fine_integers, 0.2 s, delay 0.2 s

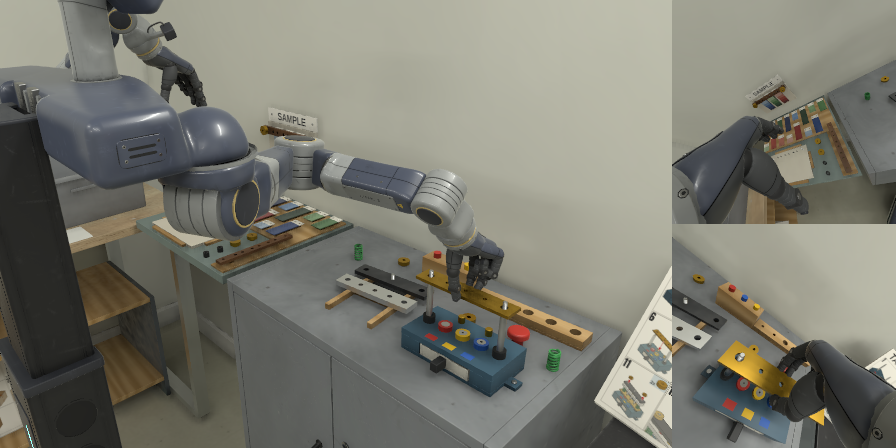R 485 -345 1048, 0 0 -100, 100 1 0, 34, tips 16 22 124, 24 71 125, 6 71 125, -10 43 56, -22 42 51. L 323 330 1303, 0 -1 -100, -97 -26 0, 96, tips 15 12 123, 21 -106 124, 4 -106 125, -13 -107 122, -28 -104 102. Base. Camera -254 -840 1555, 60 69 -40, 74 -67 -2
48491,-34466,104839,-22054,-22334,29,3377,1575,2229,12437,2400,7101,12523,639,7110,12517,-989,4326,5558,-2184,4216,5066,32283,33035,130270,24898,-19049,33,9600,1503,1200,12308,2110,-10567,12423,399,-10620,12530,-1254,-10691,12154,-2814,-10437,10222,0,0,0

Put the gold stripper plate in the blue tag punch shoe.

48478,-34493,100205,-22064,-22333,36,1888,1842,5713,11140,2182,5235,12002,557,5341,11822,-1002,4350,5545,-2113,4135,5133,32257,33064,130267,24899,-19047,46,9600,1501,1200,12308,2111,-10567,12423,399,-10620,12530,-1255,-10691,12154,-2815,-10436,10223,-3,-9,2
